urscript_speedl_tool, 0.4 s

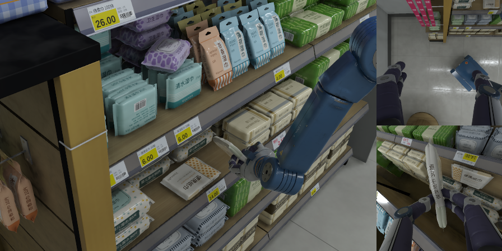R 176 712 839, -21 50 84, -66 56 -50, 10, tips 0 -15 146, 12 10 147, -12 14 147. L 190 301 141, -28 95 17, 69 8 72, 126, tips 0 75 145, 12 -74 147, -12 -74 147. Camera 1681, 3 59 81, 100 -5 0

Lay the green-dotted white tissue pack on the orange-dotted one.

speedl(in_tool([-0.011, 0.049, 0.048, 0.02, -0.28, -0.64]), a=5) # right
rq_move(242) # right
set_thumb([0.000, 0.000, 0.000]) # right
set_index([0.000, 0.000, 0.000]) # right
set_middle([0.000, 0.000, 0.000]) # right
speedl(in_tool([0.000, 0.000, 0.000, 0.00, 0.00, 0.00]), a=5) # left
rq_move(0) # left
set_thumb([0.000, 0.000, 0.000]) # left
set_index([0.000, 0.000, 0.000]) # left
set_middle([0.000, 0.000, 0.000]) # left
